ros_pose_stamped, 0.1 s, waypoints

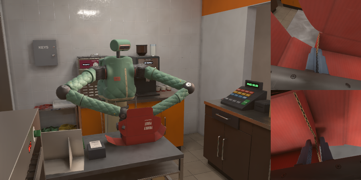R 641 -123 47, -22 0 -98, -3 -100 0, 20. L 697 115 56, 88 -4 -47, -4 -100 0, 2. Base. Camera 2336 -551 775, -93 30 -19, 31 95 -2
right_pose: {position: {x: 0.6411, y: -0.1235, z: 0.0473}, orientation: {x: -0.994, y: 0.017, z: 0.111, w: 0.001}}
right_gripper: {position: 0.0202}
left_pose: {position: {x: 0.6972, y: 0.1153, z: 0.0556}, orientation: {x: 0.857, y: -0.018, z: 0.515, w: 0.012}}
left_gripper: {position: 0.0021}
base: {forward: 0.0000, left: 0.0000, turn_left: 0.000}

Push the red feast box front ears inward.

right_pose: {position: {x: 0.6354, y: -0.1348, z: 0.0810}, orientation: {x: -0.993, y: 0.016, z: 0.087, w: 0.075}}
left_pose: {position: {x: 0.6980, y: 0.1163, z: 0.0518}, orientation: {x: 0.849, y: -0.018, z: 0.527, w: 0.012}}
left_gripper: {position: 0.0001}
base: {forward: -0.0001, left: -0.0002, turn_left: -0.002}
